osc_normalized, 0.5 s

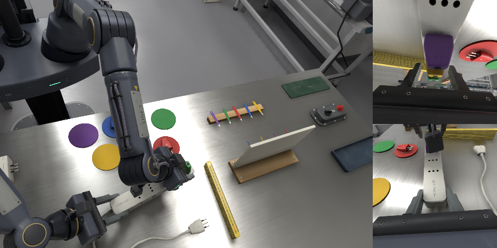R 658 93 875, -3 85 -53, 100 4 0, 44. L 649 301 907, -3 68 -73, -100 -4 0, 58. Camera 849 43 1589, -40 41 -82, 50 85 19

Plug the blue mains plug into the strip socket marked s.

[0.000, 0.000, 0.000, 0.000, 0.000, 0.000, 0.37, -0.083, -0.039, 0.399, -0.194, -0.178, 0.190, -0.05]
